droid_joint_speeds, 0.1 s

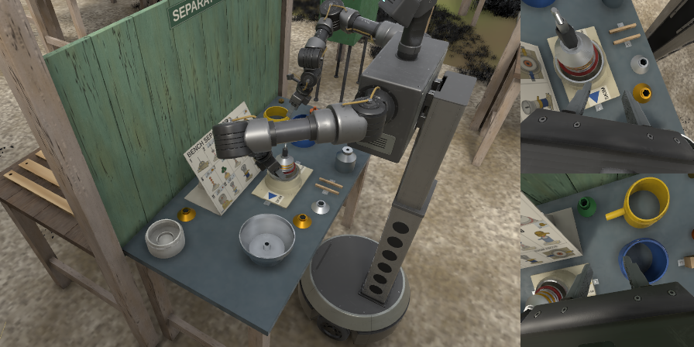R joints 95 18 -116 119 -69 -27 8, 490 -142 213, 35 1 -94, 1 -100 0, 56. L joints 88 44 -122 116 -41 10 -144, 373 195 168, -26 -45 -86, -86 51 -1, 56. Torso joints 839. Base. Camera -134 1179 1194, 37 -62 -69, -86 -52 0

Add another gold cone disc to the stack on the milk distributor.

[0.00, 0.00, 0.00, -0.01, 0.00, 0.00, -0.01, 0.49, -0.28, 0.39, -0.14, 0.41, 0.10, -0.69, -0.01, 0.49, 0.000, 0.000, 0.000, 0.00]
